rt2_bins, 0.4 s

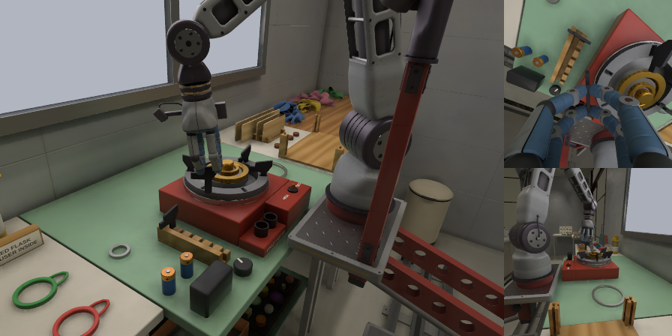R 574 279 181, -13 -10 -99, 54 -84 1, 0, tips 19 -8 146, 18 9 147, -18 8 146, -18 -8 146. Base. Camera 182 788 486, 44 -79 -43, -85 -52 6

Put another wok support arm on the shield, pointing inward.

0 110 104 147 128 127 31 255 128 128 128 128 128 128 128 128 128 128 128 128 128 128 128
